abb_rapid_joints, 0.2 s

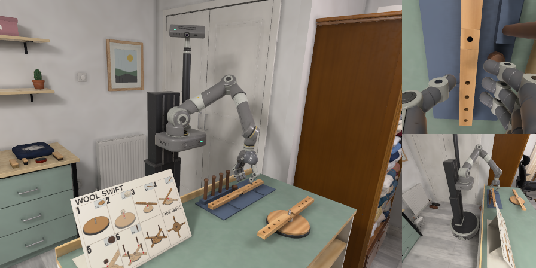R joints -73 55 -62 121 52 61 131, 477 167 94, 0 0 -100, -100 -1 0, 41, tips 0 -33 176, 30 31 178, 0 31 178, -30 31 178. Torso joints 852. Base. Camera 1265 -997 710, -69 68 -25, 70 72 4
MoveAbsJ [-73.0,55.3,-62.5,121.4,52.2,60.6,130.9], vmax, fine, tool0;
g_MoveTo 41.3;
Set_thumb [0.0,-33.2,176.3];
Set_index [30.3,31.2,178.1];
Set_middle [0.0,31.4,177.9];
Set_ring [-30.3,30.9,177.7];
Set_torso [851.9];
Set_base [0.0,0.0,0.0];

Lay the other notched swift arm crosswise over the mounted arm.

MoveAbsJ [-72.4,55.9,-61.7,121.3,53.3,60.1,130.5], vmax, fine, tool0;
Set_thumb [0.0,-33.1,176.3];
Set_index [30.3,30.6,178.2];
Set_middle [0.0,31.7,177.9];
Set_ring [-30.3,31.0,177.7];
